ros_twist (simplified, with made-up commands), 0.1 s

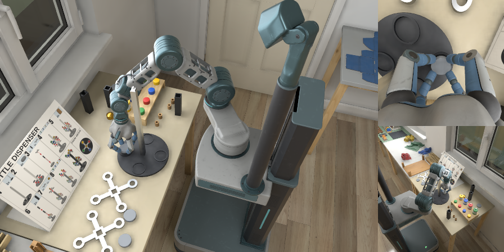R 505 74 44, -2 14 -99, 80 -59 -10, 40, tips 0 -29 156, 30 0 156, 0 30 156, -30 0 156. Base. Camera 11 819 1281, 16 -60 -78, -96 -29 2

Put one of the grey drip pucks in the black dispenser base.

twist: {linear: {x: 0.003, y: 0.000, z: -0.029}, angular: {x: 0.00, y: 0.00, z: 0.00}}
gripper: {position: 0.025}
thumb: {thumb_x: 0.000, thumb_y: 0.000, thumb_z: 0.000}
index: {index_x: 0.000, index_y: 0.000, index_z: 0.000}
middle: {middle_x: 0.000, middle_y: 0.000, middle_z: 0.000}
ring: {ring_x: 0.000, ring_y: 0.000, ring_z: 0.000}
cmd_vel: {linear: {x: 0.000, y: 0.000}, angular: {z: 0.00}}
